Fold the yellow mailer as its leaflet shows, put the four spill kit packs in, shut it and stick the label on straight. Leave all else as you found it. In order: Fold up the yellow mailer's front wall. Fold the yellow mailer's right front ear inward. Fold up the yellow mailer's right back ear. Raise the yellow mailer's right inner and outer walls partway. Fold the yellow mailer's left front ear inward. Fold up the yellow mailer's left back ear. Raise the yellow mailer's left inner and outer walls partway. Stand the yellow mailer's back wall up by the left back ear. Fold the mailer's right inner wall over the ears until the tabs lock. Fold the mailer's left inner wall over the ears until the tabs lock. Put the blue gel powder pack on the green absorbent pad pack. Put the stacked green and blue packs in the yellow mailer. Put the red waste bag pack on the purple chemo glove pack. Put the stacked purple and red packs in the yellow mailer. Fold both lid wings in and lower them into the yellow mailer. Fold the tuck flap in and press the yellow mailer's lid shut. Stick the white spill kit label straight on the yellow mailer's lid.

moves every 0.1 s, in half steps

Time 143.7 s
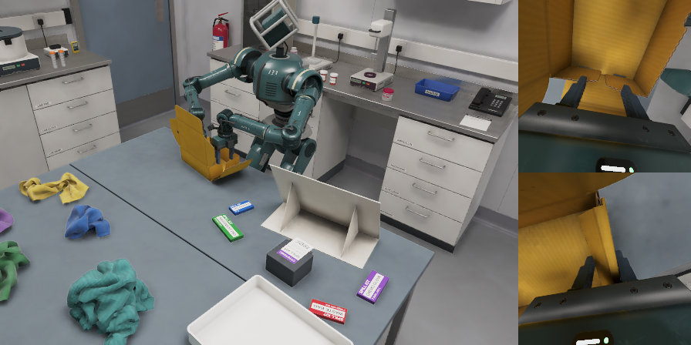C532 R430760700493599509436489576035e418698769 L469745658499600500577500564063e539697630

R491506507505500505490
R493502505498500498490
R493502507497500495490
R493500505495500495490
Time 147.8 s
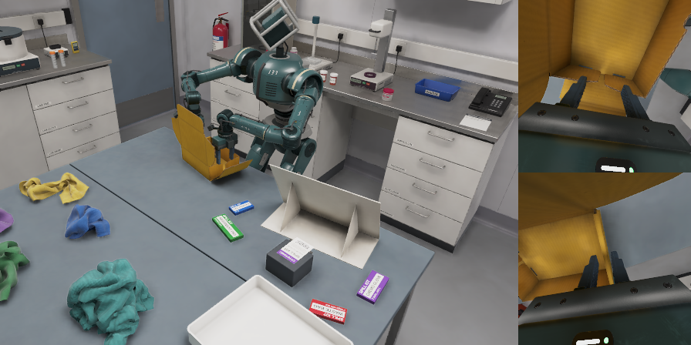C532 R429741701500600500435500576024e414692775 L469746659500600501576500564063e539698630

hold
hold
hold
hold
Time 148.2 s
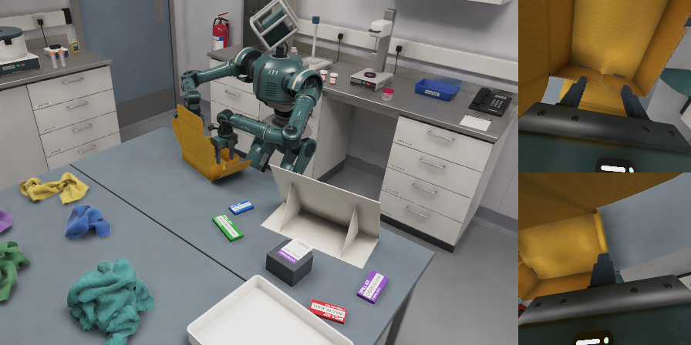C532 R429741701500600500435500576000e414692775 L469746659500600501576500564063e539698630

R498506498
R501514496
R501520496
R501522496
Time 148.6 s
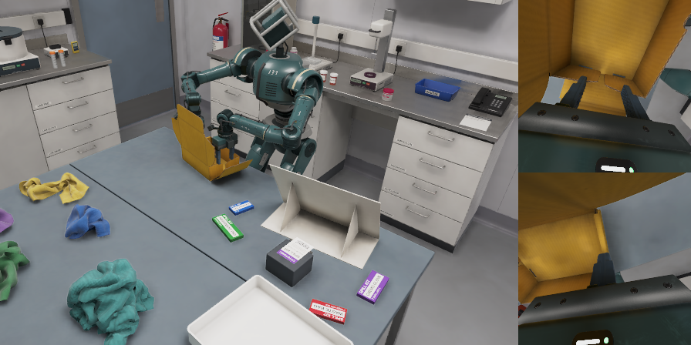C532 R429744701500600500435500576000e414693775 L469746659500600501576500564063e539698630

R498522498
R498528500
R498534500
R498536500
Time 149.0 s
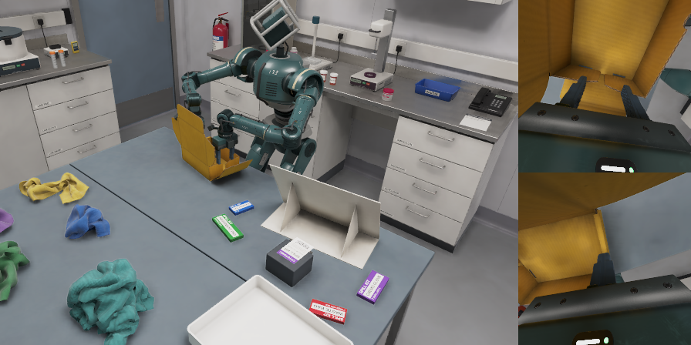C532 R429744701500600500435500576000e415693775 L469746659499600500577500564064e539697630

R498534500
R498526500
R498518500
R498516500
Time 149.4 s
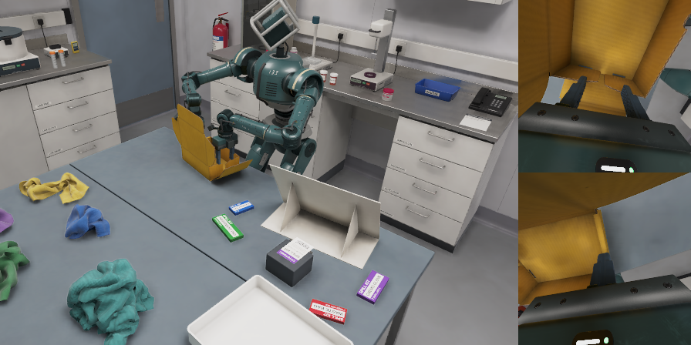C532 R429744701500600500435500576000e415693774 L469746659500600501576500564063e539698630

hold
hold
L501482496501496496500e497484495
L501446496501490496500
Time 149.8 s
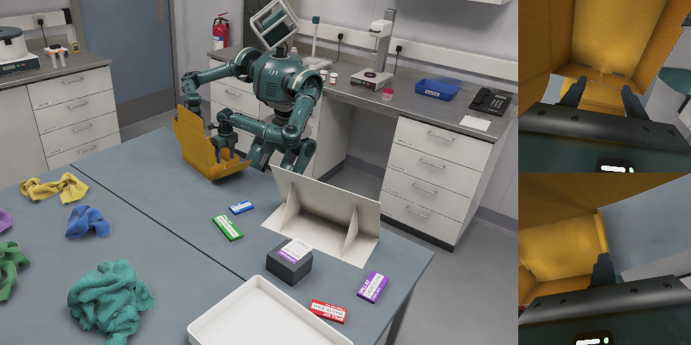C532 R429744701500600500435500576000e415693775 L470744658501600501576499565064e539696630

L496436497500480500500
L498452498500470500500
L503464494502464498500
L506468489502462500500e507476491
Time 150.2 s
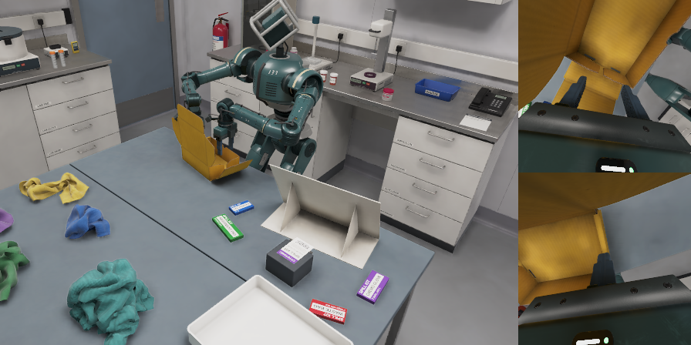C532 R429744701500600500435500576000e415693775 L470732657501600501558499581064e538692629

L511474481500464500500e516468486
L515482476500464500500e520478489
L518492472500464498500e528492490
L520496470500464500500e527494492
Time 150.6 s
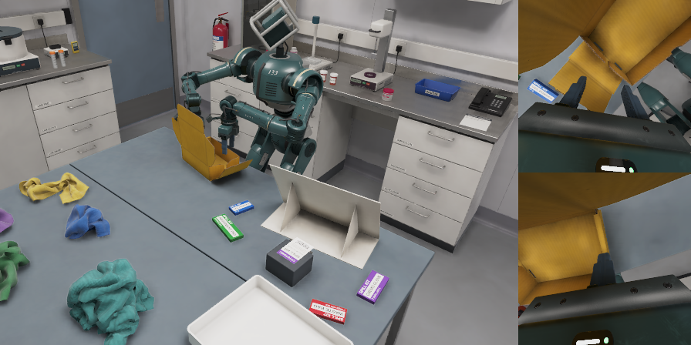C532 R429744701500600500435500576000e415693775 L474728652501600501533499594064e542687626

L520500470500464500500
L520502468500464500500
L520502468500464498500
L520502468500464498500
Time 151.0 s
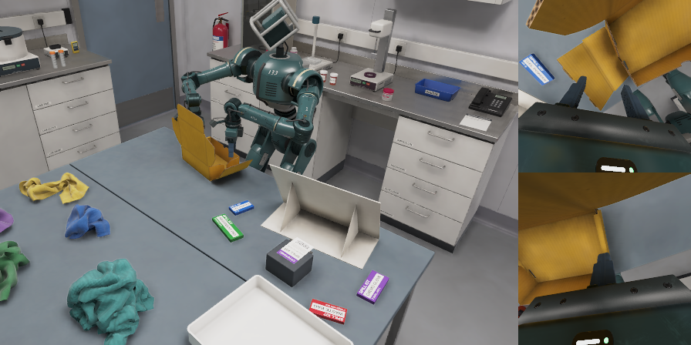C532 R429744701500600500435500576000e415693775 L479728646500600501506499600064e549687625

L520502470500464500500
L520502470500464500460
L522502469500464500460
L522502469500464500460
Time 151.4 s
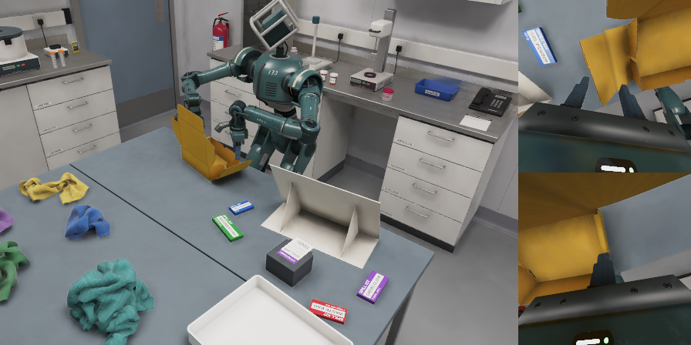C532 R429744701500600500435500576000e415693775 L483728640500600501482499598055e555687624

L520504470500464500460
L520504470500464500460
L518508470500464498463
L518516474500464498500
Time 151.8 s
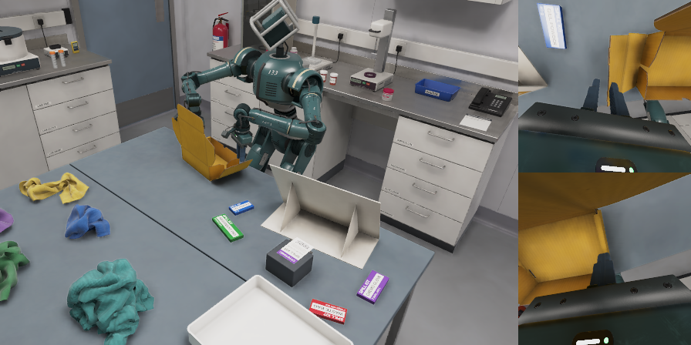C532 R429744701500600500435500576000e415693775 L488728634500600500456500590019e561687624

L511526481500464500500
L503536490500468500500
L501556496500480500500
L496566501500492500507
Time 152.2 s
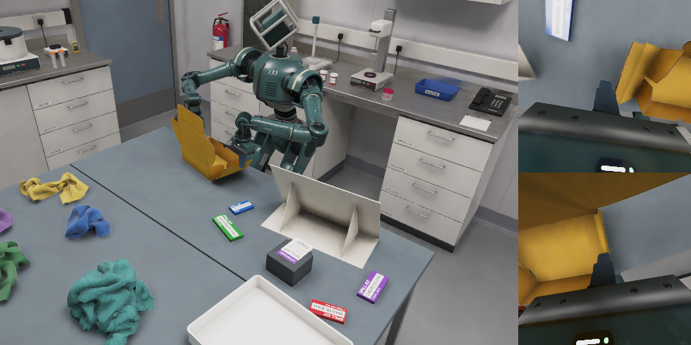C532 R429744701500600500435500576000e415693775 L490739632500600500436500577000e564690624

L484534516
L469492534e466498499
L462472541
L464472544
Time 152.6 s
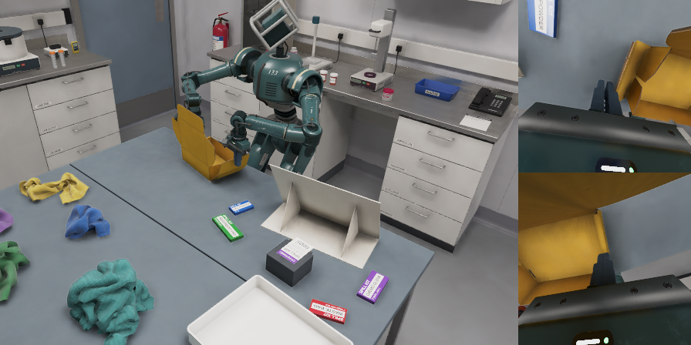C532 R429744701500600500435500576000e415693775 L485738638500600500436500577004e558691625

L464472544
L464472542500500500514
L467478536
L471486532500500500523
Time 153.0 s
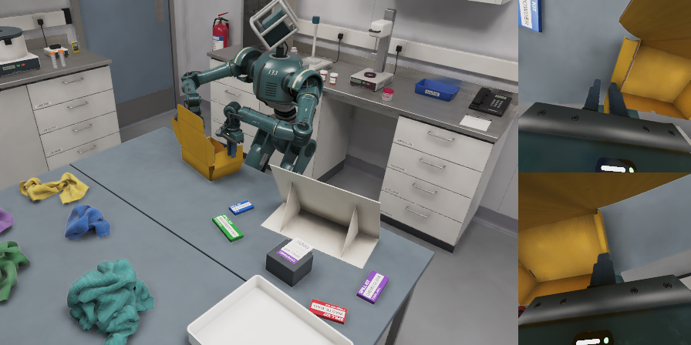C532 R429744701500600500435500576000e415693775 L477732647500600500436500577021e549691626

L472494528
L474498529500500498517
L474502527
L474506527502500500516
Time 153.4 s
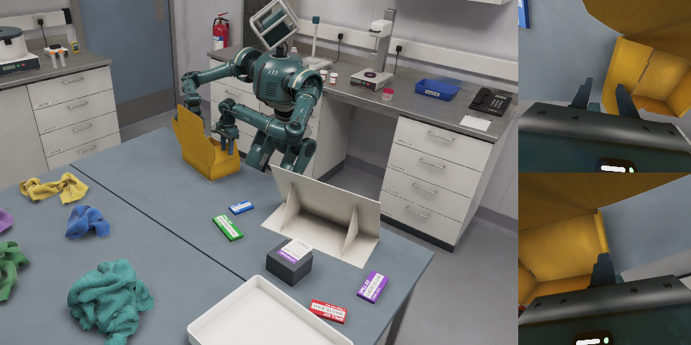C532 R429744701500600500435500576000e415693775 L472731654501600500436501577047e541691628

L477510523
L481512520500500500517
L486514516
L488520513500500500511
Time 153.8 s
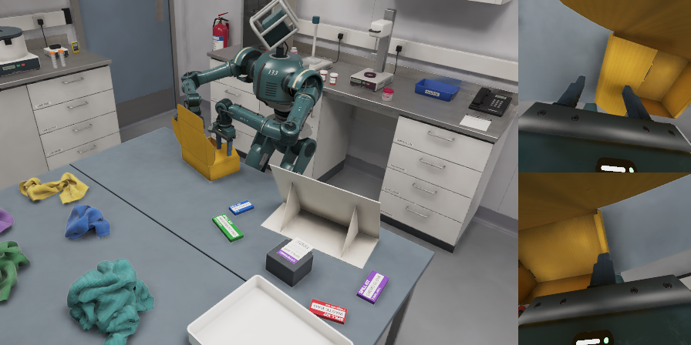C532 R429744701500600500435500576000e415693775 L469733657501600499436501577068e536693629

L488530513
L488540513
L488552513
L488562511500500500490
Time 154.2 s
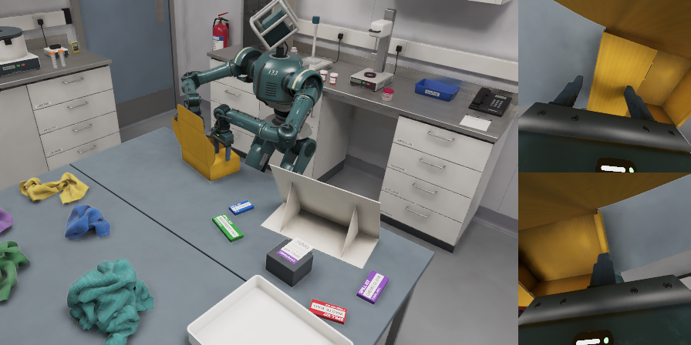C532 R429744701500600500435500576000e415693775 L466743661500600500436500577075e535697631

L491566505e501522508
L496564501500502500479e503518506
L503556496
L505550493498500498489
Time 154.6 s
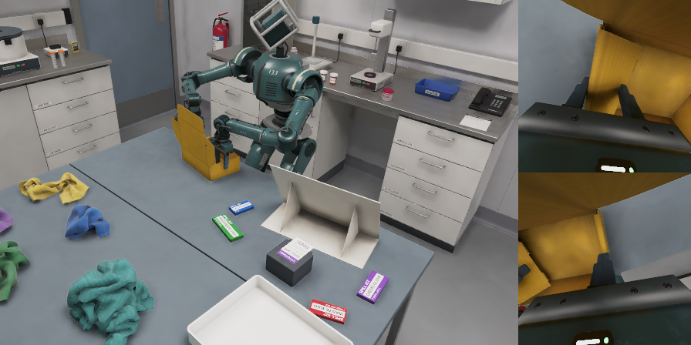C532 R429744701500600500435500576000e415693775 L466755661500600499437501577049e535701633

L507544491491500491500
L507534491484500484488
L506518489485498488500
L503508496495500495490
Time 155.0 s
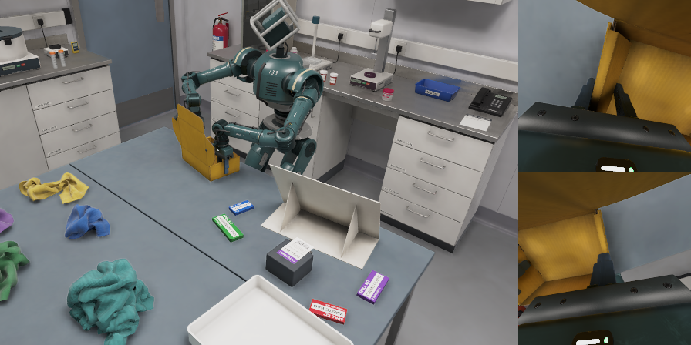C532 R429744701500600500435500576000e415693775 L468760658507599491437511577035e533702635

L503504496502500500490
L505504493504498501490
L505502493504498503490
L505502493506500503490
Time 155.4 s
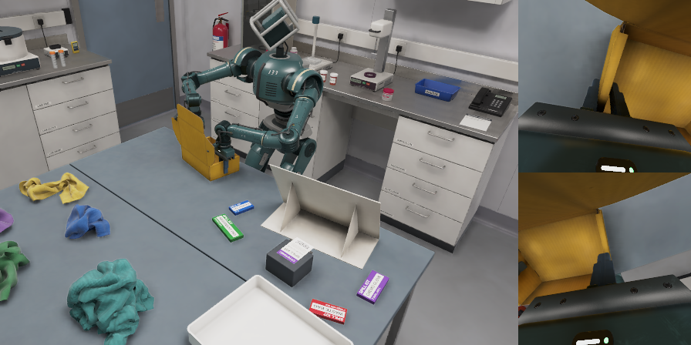C532 R429744700500600500435500576000e415693775 L468759658501600498437502578018e538703633

L503502494506500503490
L501502496504498503492
L500502498502498500493
L498502502
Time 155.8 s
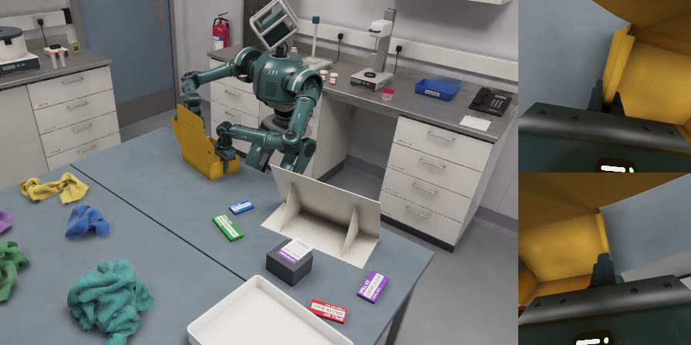C532 R429744700500600500435500576000e415693775 L469759657500600500437500578009e540703632

hold
hold
L496504501492498513500
L494506499482498526500
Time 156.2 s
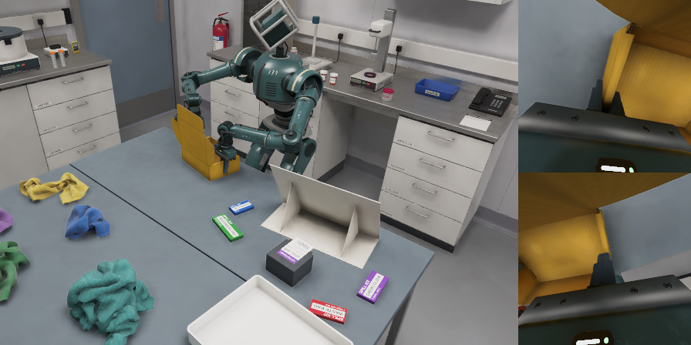C532 R429744700500600500435500576000e415693775 L468759657494600495437500578009e541703632

L496506501478498531500
L498508502475498533500
L498510502475498533500
L500512502476500531500
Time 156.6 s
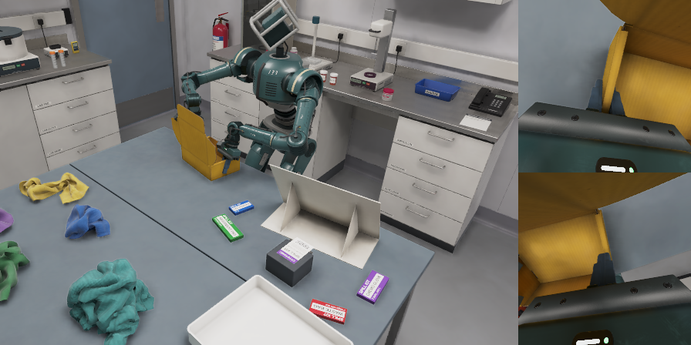C532 R429744700500600500435500576000e415693774 L467759656475595479436500577009e547705631

L501514504476500531500
L503518505476502527500e525518505
L507526505480502513500e511514506
L514532504486502500500
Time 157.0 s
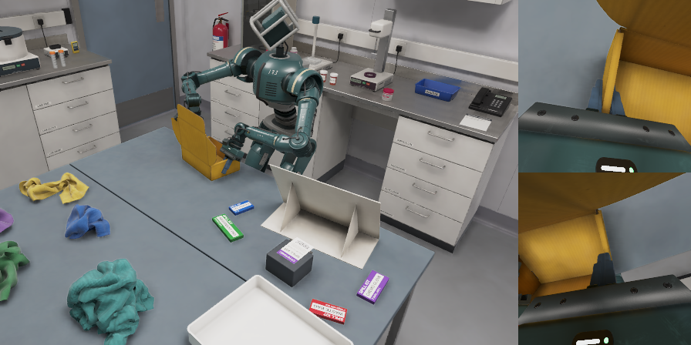C532 R429744700500600500435500576000e415693775 L466759655459584464436502577009e550707632

L516534504491502495500
L516534504493500495507
hold
hold
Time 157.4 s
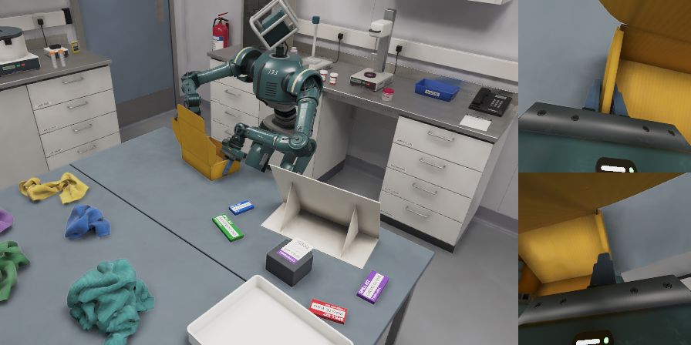C532 R429744700500600500435500576000e415693775 L467760655461585464436504577016e550707632

hold
L510524503492500501508
L507512505
L507496509496500501500
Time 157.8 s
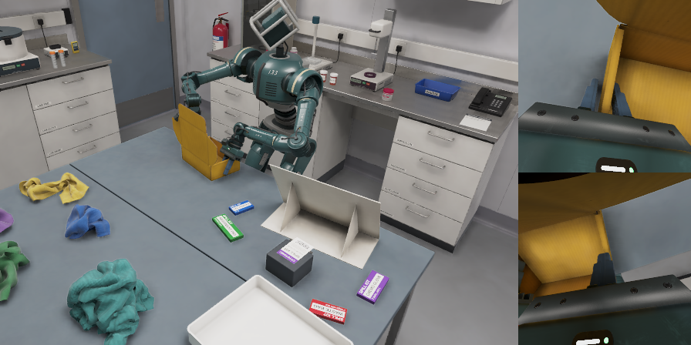C532 R429744700500600500435500576000e415693775 L467759656464586463437506577024e549707632

L505482507505500495500
L498464500516498486500
L498458500523498477500
L499460504526500475500
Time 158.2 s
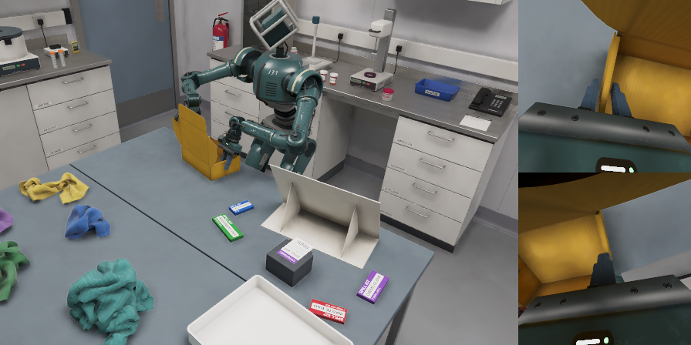C532 R429744700500600500435500576000e415693775 L468753657476594476437504577024e546704631

L499460504528500475500
L500460502528498474500
L499462504528498474500
L499464504526500475500e472476498
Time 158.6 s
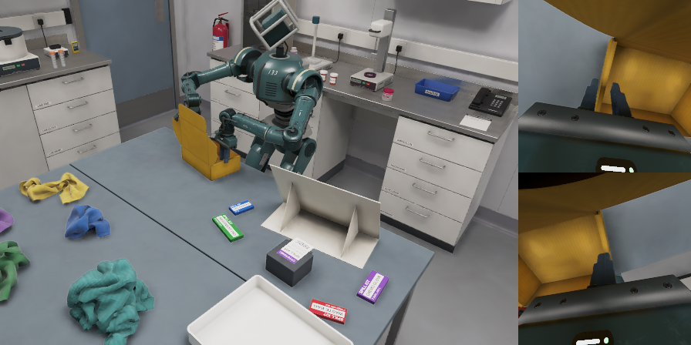C532 R429744700500600500435500576000e415693774 L468744657495600496436500577024e540699631

L500478502516500484500
hold
L500502500
L500502500500500500476
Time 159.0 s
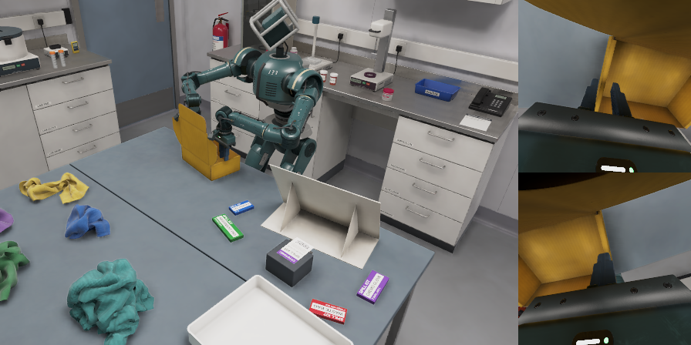C532 R429744700500600500435500576000e415693774 L468742657500600500436500577024e538697630

hold
hold
hold
hold
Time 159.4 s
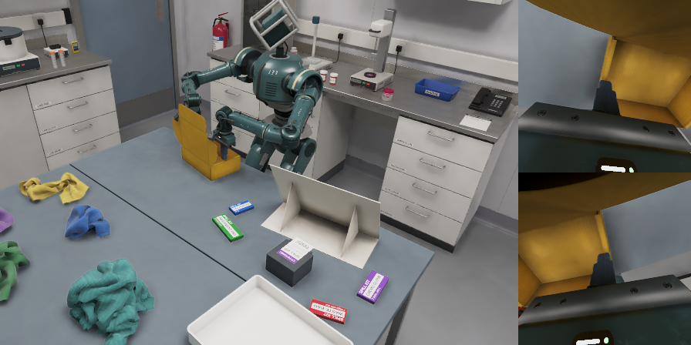C532 R429744700500600500435500576000e415693775 L469742657500600501436500577000e538697630

hold
L498502500
L496510501
L496520501
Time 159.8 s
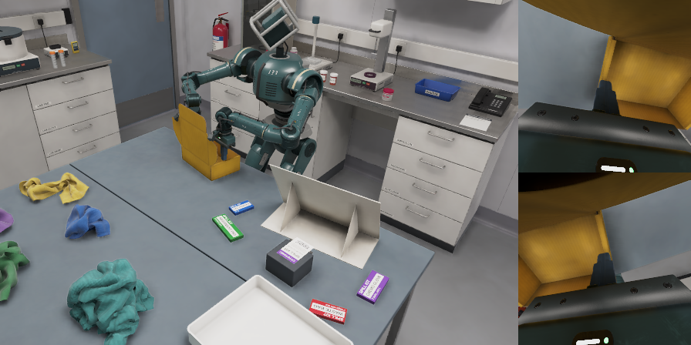C532 R429744700500600500435500576000e415693775 L468743658500600500436500577000e538697630

L498524502
L498522500
L498526500
L500532498
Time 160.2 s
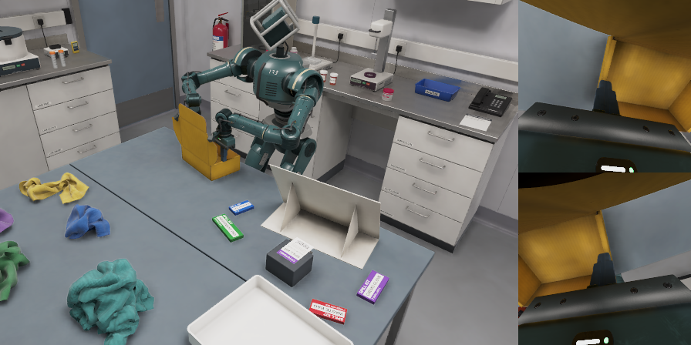C532 R429744700499600499435500576000e415693774 L468745658500600500436500577000e538698631

L500534498
L500532498
L500524498500500498500
L500516498
hold
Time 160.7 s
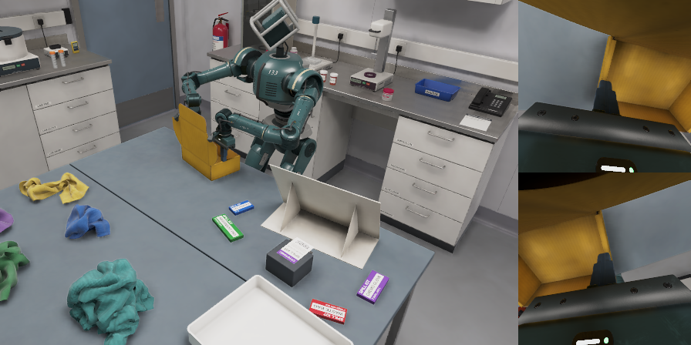C532 R429744700500600500435500576000e415693775 L468745658500600500436500577000e538698631

L500514500
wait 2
R497476510e493480507 L510480487
R491442521 L522450471
R482438540500488500500 L541450449500502502500
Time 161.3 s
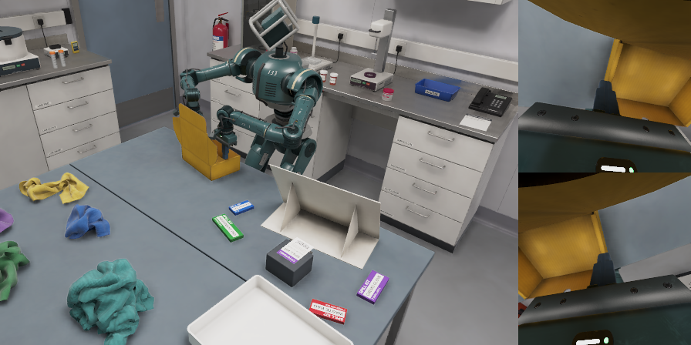C532 R428736703500600500434500575000e413690776 L471738653500600500437500577000e540696629

R478462560500474500500 L560478433500504500540
R470478569500468498500 L565494422500504500540
R468484570500466498500 L563498420500504500540
R468488570500466500500 L558502417498502500540
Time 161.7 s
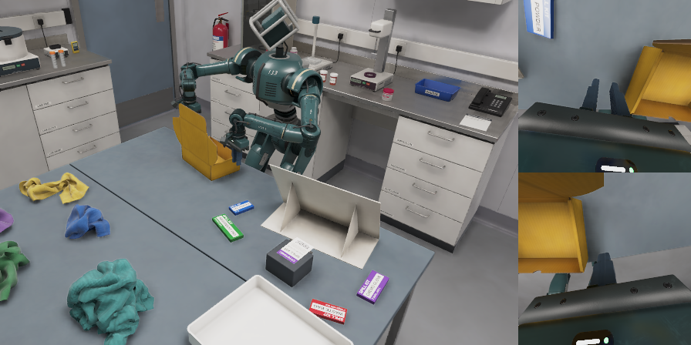C532 R421732718500600500418500557000e412686791 L485736637500600500439500579026e557692625

R468488570500466500500 L546502411498502500540
R470488571500466500500 L531500405500504498540e535478495
R470488573502468500500 L516500399500504498540
R468488572502468498500 L506500398500502500533
